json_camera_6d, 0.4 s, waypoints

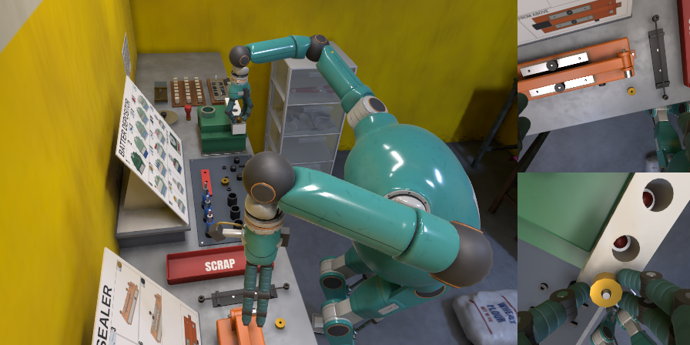R -75 -203 1384, -5 77 63, 72 -41 56, 23, tips 0 -20 145, 12 20 147, -12 19 147. L -2 188 659, -7 77 63, 8 -63 78, 126, tips 0 75 145, 12 -74 147, -12 -74 147. Base. Camera 862, 7 -77 -63
{"right": {"position": [-0.075, -0.203, 1.384], "rotation": [-0.688, -0.487, 0.538, 0.724, -0.408, 0.557], "gripper": 0.023, "thumb": [0.000, -0.020, 0.145], "index": [0.012, 0.020, 0.147], "middle": [-0.012, 0.019, 0.147]}, "left": {"position": [-0.002, 0.188, 0.659], "rotation": [-0.995, -0.101, 0.020, 0.079, -0.625, 0.776], "gripper": 0.126, "thumb": [0.000, 0.075, 0.145], "index": [0.012, -0.074, 0.147], "middle": [-0.012, -0.074, 0.147]}, "base": [0.000, 0.000, 0.000]}

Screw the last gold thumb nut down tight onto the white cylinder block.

{"right": {"position": [-0.075, -0.203, 1.384], "rotation": [-0.688, -0.487, 0.538, 0.724, -0.407, 0.556], "gripper": 0.034, "thumb": [0.000, -0.025, 0.145], "index": [0.012, 0.025, 0.147], "middle": [-0.012, 0.025, 0.147]}, "left": {"position": [-0.002, 0.188, 0.659], "rotation": [-0.995, -0.101, 0.020, 0.079, -0.625, 0.777], "gripper": 0.126, "thumb": [0.000, 0.075, 0.145], "index": [0.012, -0.074, 0.147], "middle": [-0.012, -0.074, 0.147]}, "base": [0.000, 0.000, 0.000]}
